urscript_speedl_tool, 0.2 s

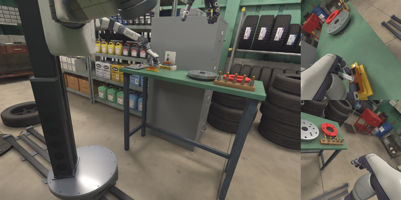R 182 -80 674, 0 100 0, 98 0 22, 96, tips 15 -12 123, 21 106 124, 4 106 125, -13 107 122, -28 104 102. L 31 216 1269, 0 100 1, -91 -1 41, 13, tips 17 -27 107, 18 -67 108, 6 -43 74, -9 -40 66, -21 -39 60. Base. Camera 1129, 2 38 93, 100 -5 0

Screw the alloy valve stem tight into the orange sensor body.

speedl(in_tool([0.000, 0.000, 0.000, 0.00, 0.00, 0.00]), a=5) # right
rq_move(0) # right
set_thumb([0.000, 0.000, 0.000]) # right
set_index([0.000, 0.000, 0.000]) # right
set_middle([0.000, 0.000, 0.000]) # right
set_ring([0.000, 0.000, 0.000]) # right
set_little([0.000, 0.000, 0.000]) # right
speedl(in_tool([0.000, 0.001, 0.005, 0.01, 0.00, 0.04]), a=5) # left
rq_move(237) # left
set_thumb([0.000, -0.020, 0.000]) # left
set_index([0.000, 0.026, 0.000]) # left
set_middle([0.000, 0.000, 0.000]) # left
set_ring([0.000, 0.000, 0.000]) # left
set_little([0.000, 0.000, 0.000]) # left
set_base([0.000, 0.000, 0.00])
